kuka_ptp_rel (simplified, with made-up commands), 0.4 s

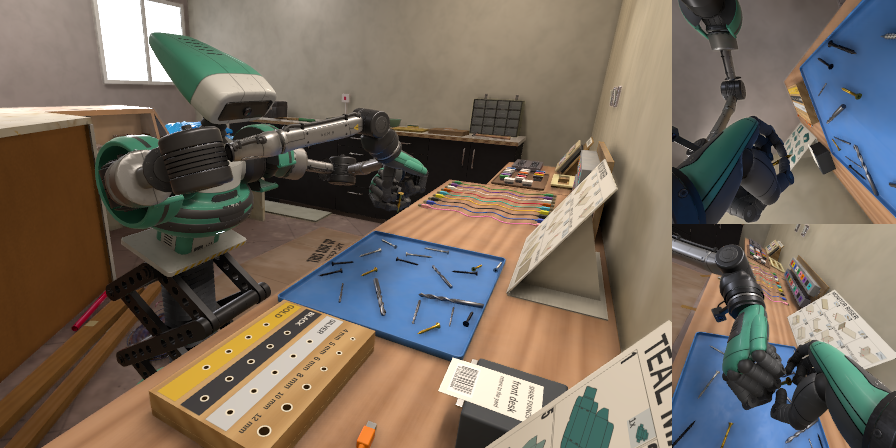R joints 124 19 -90 83 108 -54 7, 554 123 183, -4 16 -99, 50 86 12, 12, tips 17 27 107, 18 66 108, 6 43 74, -10 40 66, -22 39 60. L joints 66 67 -40 114 129 -47 -125, 554 118 166, 78 -54 -33, 57 82 0, 0, tips 18 -37 106, 19 -53 107, 6 -44 65, -10 -42 57, -22 -41 52. Torso joints 135. Base. Camera 862 -737 426, -46 83 -32, 87 49 4

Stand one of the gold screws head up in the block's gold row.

R: PTP_REL {A1 -0.16, A2 -0.02, A3 -0.05, A4 0.02, A5 -0.13, A6 0.12, A7 -0.01}
R: GRIP(3.2)
R: SET_thumb({thumb_x 0.0, thumb_y 2.5, thumb_z 0.0})
R: SET_index({index_x 1.1, index_y -6.1, index_z 0.2})
L: GRIP(0.1)
